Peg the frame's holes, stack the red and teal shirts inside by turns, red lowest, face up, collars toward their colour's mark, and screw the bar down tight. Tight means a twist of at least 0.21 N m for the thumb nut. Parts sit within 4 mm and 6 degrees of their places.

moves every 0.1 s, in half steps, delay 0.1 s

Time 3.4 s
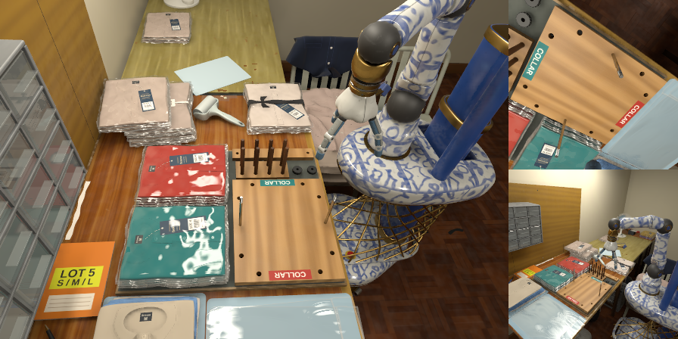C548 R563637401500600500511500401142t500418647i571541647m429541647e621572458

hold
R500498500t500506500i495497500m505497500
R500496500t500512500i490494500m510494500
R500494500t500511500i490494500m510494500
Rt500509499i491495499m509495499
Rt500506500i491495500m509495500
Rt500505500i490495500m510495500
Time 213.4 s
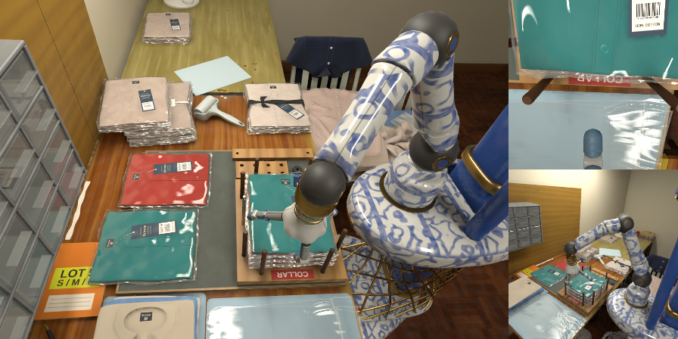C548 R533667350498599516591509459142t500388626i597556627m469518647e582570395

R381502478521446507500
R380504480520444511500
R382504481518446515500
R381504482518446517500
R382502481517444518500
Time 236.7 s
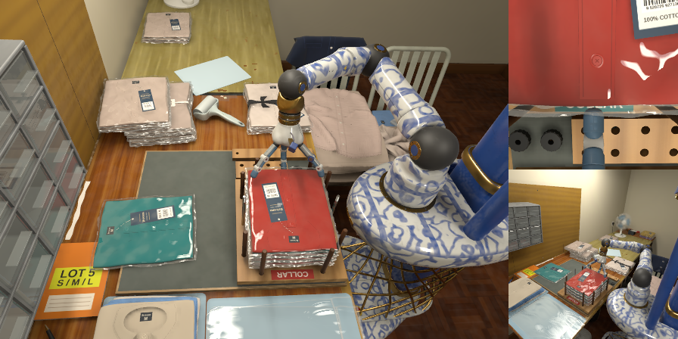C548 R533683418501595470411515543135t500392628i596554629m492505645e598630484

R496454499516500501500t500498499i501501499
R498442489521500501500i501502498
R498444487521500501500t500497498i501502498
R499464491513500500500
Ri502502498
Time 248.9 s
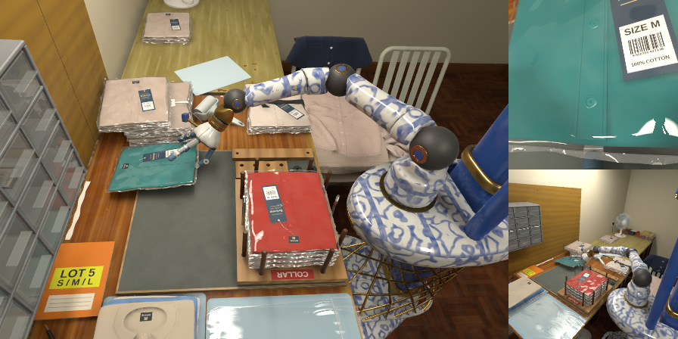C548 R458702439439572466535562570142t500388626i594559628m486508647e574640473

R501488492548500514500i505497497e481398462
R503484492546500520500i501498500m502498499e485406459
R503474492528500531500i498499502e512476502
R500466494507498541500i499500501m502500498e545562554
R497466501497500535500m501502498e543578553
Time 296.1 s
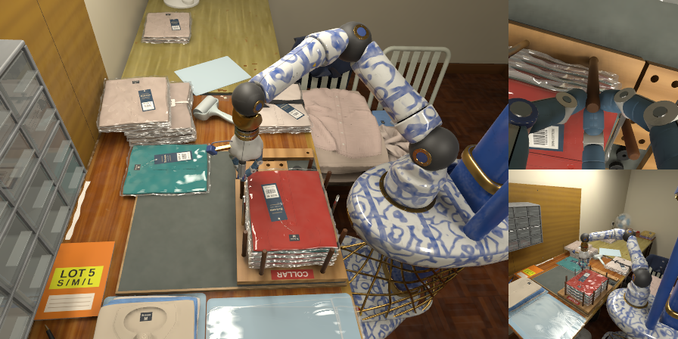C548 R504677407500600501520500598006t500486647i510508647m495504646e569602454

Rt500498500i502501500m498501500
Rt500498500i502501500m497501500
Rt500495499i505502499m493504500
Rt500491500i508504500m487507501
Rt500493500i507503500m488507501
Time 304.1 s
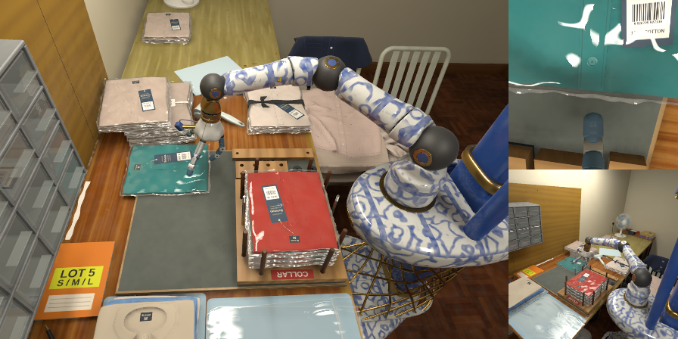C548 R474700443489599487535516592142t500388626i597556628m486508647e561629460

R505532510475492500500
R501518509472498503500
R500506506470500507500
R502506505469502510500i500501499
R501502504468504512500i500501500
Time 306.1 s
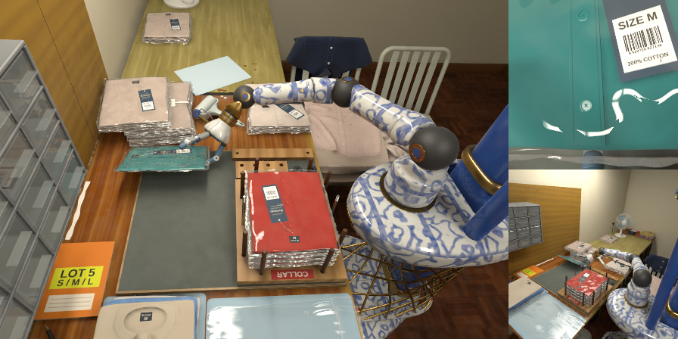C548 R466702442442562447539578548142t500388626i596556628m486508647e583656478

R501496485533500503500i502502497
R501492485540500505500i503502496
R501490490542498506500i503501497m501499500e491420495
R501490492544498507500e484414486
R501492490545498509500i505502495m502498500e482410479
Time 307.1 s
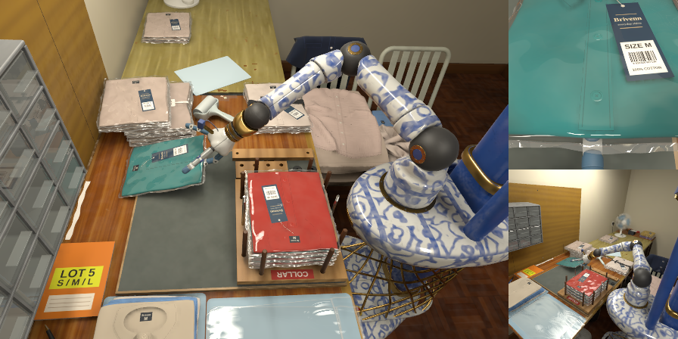C548 R466696438424565493524538589142t500388626i598557626m487506646e580624474

R497484501m499502499
Rm499503500
Rm500503501
Rm502502501
Rm503499502
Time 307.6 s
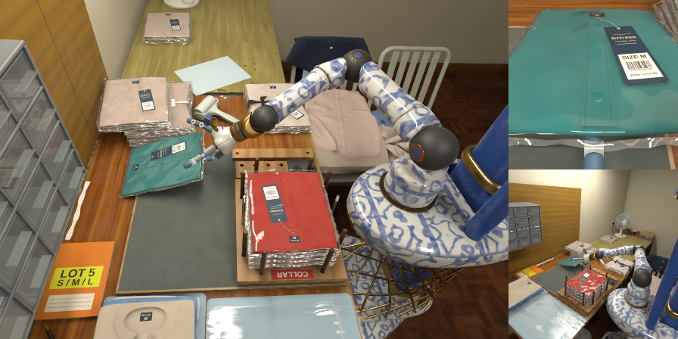C548 R466693438418556493521541589142t500388626i598557626m485510647e585633479

Rm505496501
R499500502m505493499
Rm505492497
Rm503494495
Rm498499497
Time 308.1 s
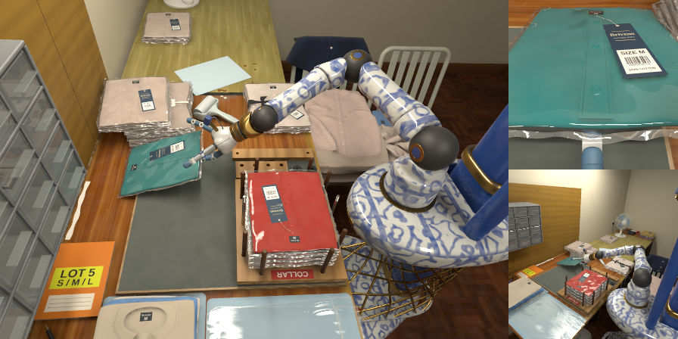C548 R465693438418556493521541589141t500388626i598557626m489504647e585633479

Rm494504498
Rt500506506i494497506m492504499
Rt500518515i483490515m492504499
Rt500527518i482489515m494503500
Rt500522513i481489513m498501500
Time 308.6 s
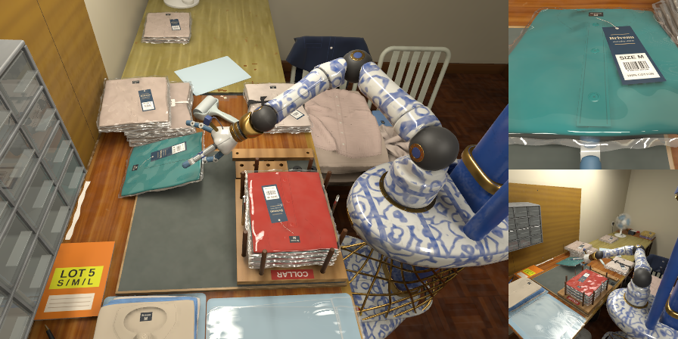C548 R465693438418556493521541589133t500400636i589551635m481508644e585633479

Rt500530513i480488511m503499501
Rt500527508i479488509m509495501
Rt500522505i479488507m509496501
Rt500513501i479488505m509496501
Rt500512500i483490503m510495499
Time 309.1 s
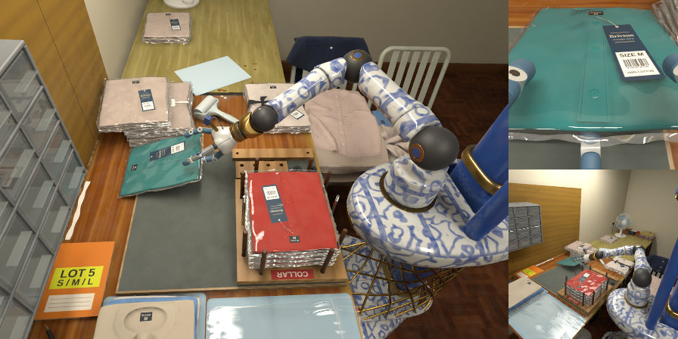C548 R465693438418556493521541589079t500440652i558533651m485506646e585633479

Rt500513498i487493500m508496497
Rt500514497i491495499m504497496
Rt500513496i493496498m495502498
Rt500510496i493496498m490504499
Ri493496497m490504499
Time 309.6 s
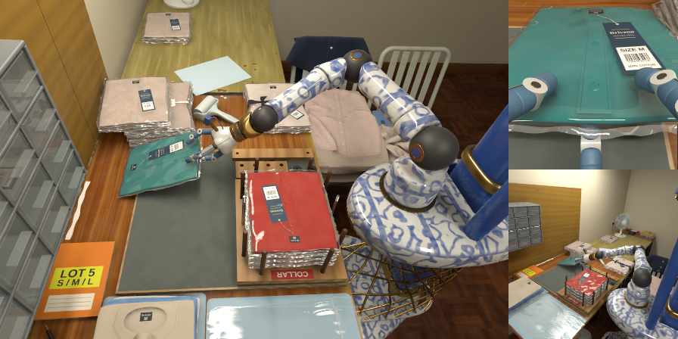C548 R465693438418556493521541589049t500460648i540523651m489503644e585633479

R498490499501500511500t500503499i493496497m489505500
R496482499499500521500i494497497m492504501
R496484501499500516500m498502503
R498492499m509497502
Rm510497502
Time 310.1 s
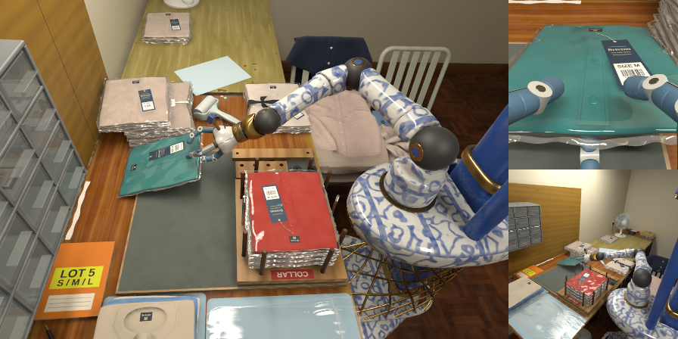C548 R465690438412548493517544588049t500464647i531518647m477510646e588641481

R500500500499498502500m510497501
Rm513495498
R500500500500500500500m513493495
Rm509493493
Rm497497497
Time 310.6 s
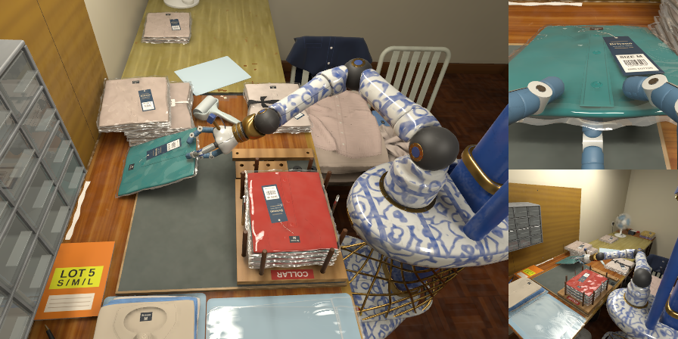C548 R465690438412547492516544588038t500464647i531518647m492504646e589641481

Rt500507500i494497500m514493490
Rt500510499i492495500m518492487
Rt500513499i494497500m518494488
Rt500513497i493498499
Ri492500497
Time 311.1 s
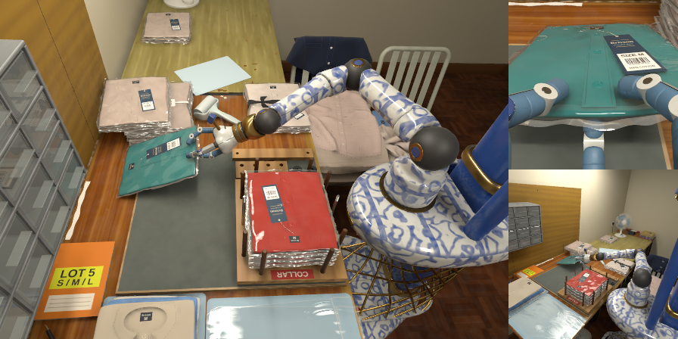C548 R465690438412547492516544588030t500469647i530515648m495504643e589641481

Rt500508496i490501496
Rt500505496i489503496
Rt500501496i489504496
hold
hold
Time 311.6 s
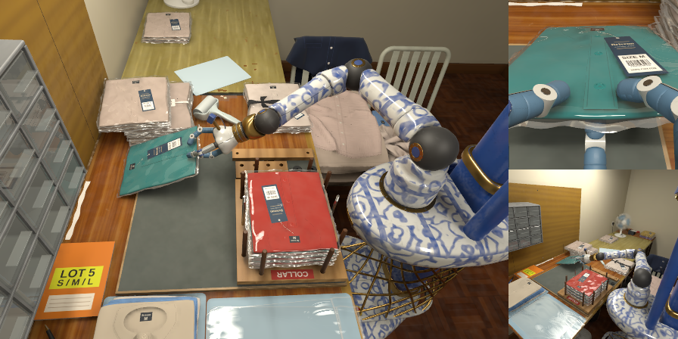C548 R465690438412547492516544588029t500469645i527515645m495504642e589641481

hold
hold
hold
R502454501501500490500
R502410501503500480500e489346471
R503392499504500476500t500499504i501502503e490316444
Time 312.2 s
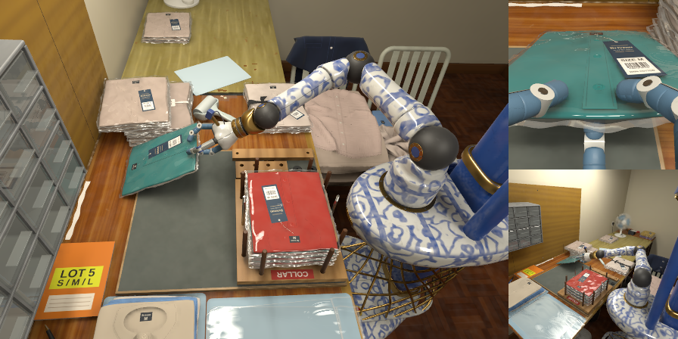C548 R465684439415551493518543589029t500468644i527515645m496504642e588635481

R500390500502500475500t500500506i502504504e496326427
R499388502501502477500t500502505e503372431
R500386500501502477500t500502503i498507502e504430457
R503390497502500475500t500503499i494508499
R504394495502500475500t500504495i490508496
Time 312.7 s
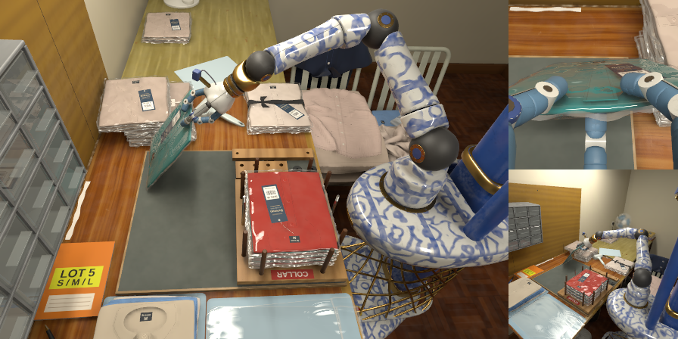C548 R465654439427569495528536589033t500467651i532516649m498504641e587598466

R509392492501502477500
R514390490501506479500
R524388485500510481500t500501498i495498498
R530390481500514481500i492497498
R541396474500522483500t500502498i489497497
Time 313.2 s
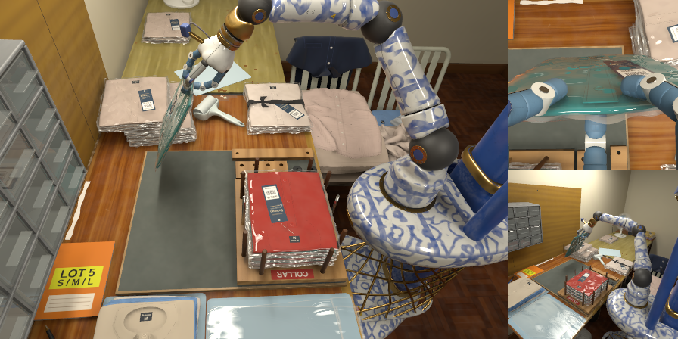C548 R469627437441581498537529588032t500467647i531516647m498503640e584589456

R550406464499530485500t500505499i484500497
R566428449499542489500t500507499i481502496
R579454436501552492500t500510500i479504496
R586480428500560494500
R587496424499564497500
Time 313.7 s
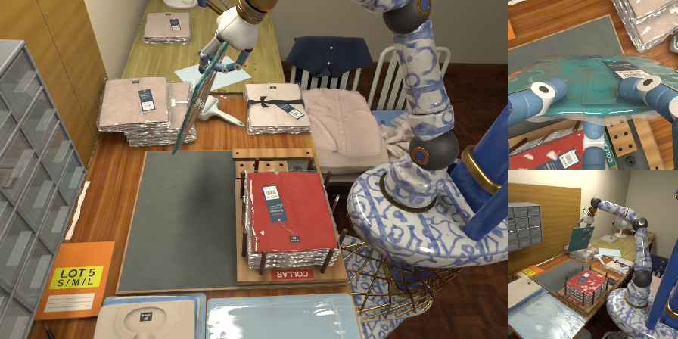C548 R487604423454587516570524568030t500467647i528517647m496503641e588574439

R588502422499566497500
R590502423499566497500
R589502425501564498500
R589500425501564498500
R588500422499564497500
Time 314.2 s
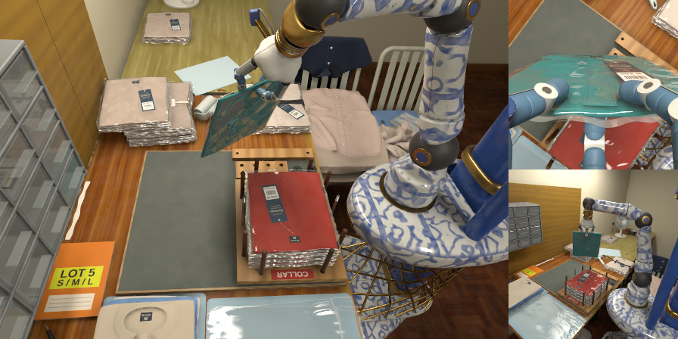C548 R511604401471588539596524516030t500468648i526518648m495504641e599563418

R587500424498564499500
R587500424498566499500
R582502429501562498500
R548502457501538496500
R517502489501514498500
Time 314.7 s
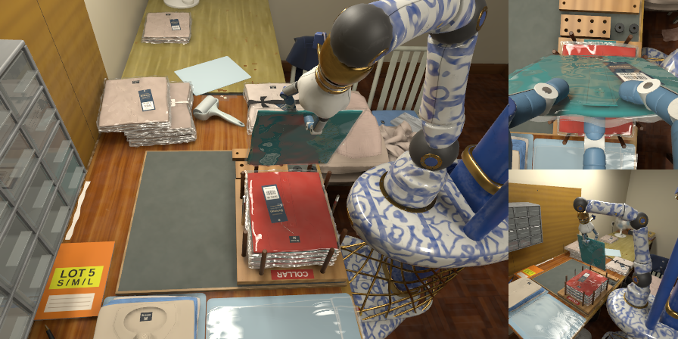C548 R534604381495588547590525463030t500468648i526518648m495504641e596563406

hold
hold
hold
hold
R494530504501498498500e495502509
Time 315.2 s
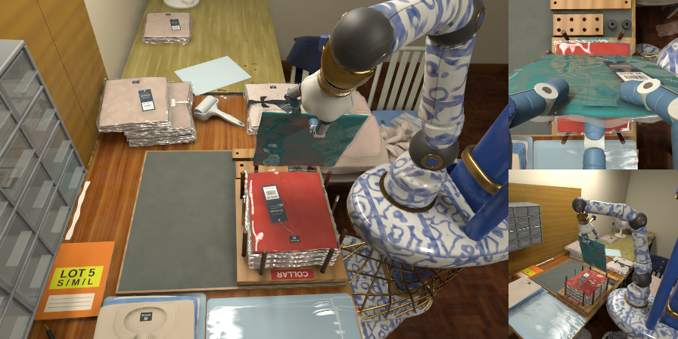C548 R535604380497588547589524460030t500468648i526518648m495504641e595563406

R489560509501494498500e497502514
R491568508e502500511
R499560504e504500508
R499536502
R499512502
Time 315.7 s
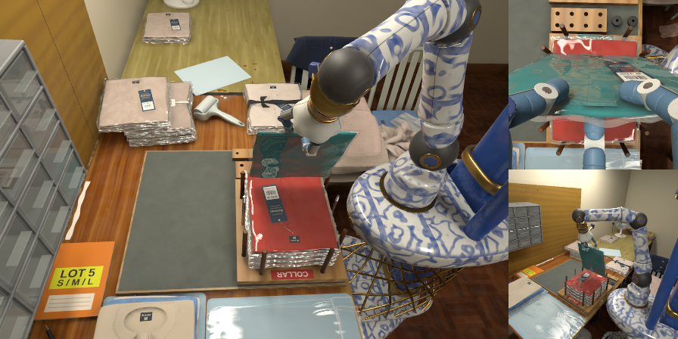C548 R534619382497588547590523463030t500468648i526518648m495504641e595563408

hold
hold
hold
R499506523502500501500
R496514541504500501500
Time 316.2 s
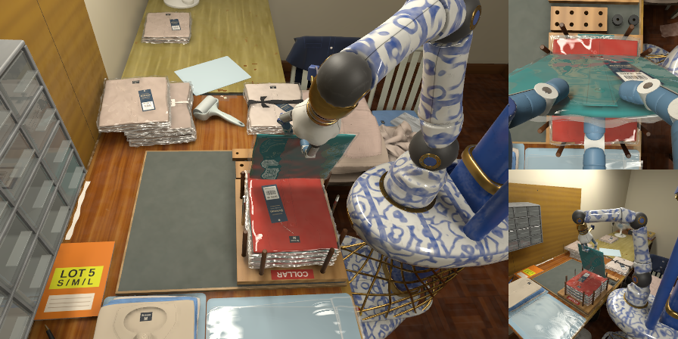C548 R533620382497588547590524463030t500468648i526518648m495504641e595563408

R497524533510498501500
R499532508516498501500
R502538469523500501500
R506542434525500502500
R505552419527500503500
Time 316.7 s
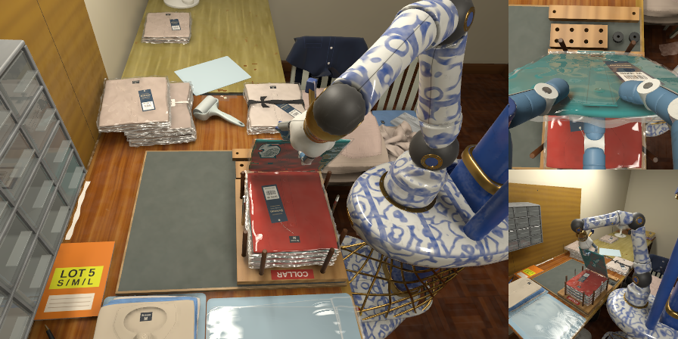C548 R533628384495581559590529467030t500468648i526518648m495504641e592564408

R506558422527500503500e425544422
R506566428527500501500e450540405
R506572432527498501500e463542398
R506578441525498502500e474548398
R504580451524500504500e483552401
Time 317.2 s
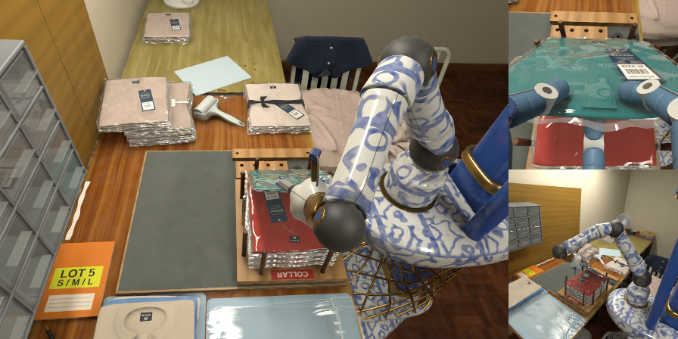C548 R534645365495562578589538476030t500468648i525518647m494504642e573577386

R505576461522500503500e491552410
R504572470518498502500e498548421
R503566480516498501500e504546427
R501560485516500501500e501546443
R501536492
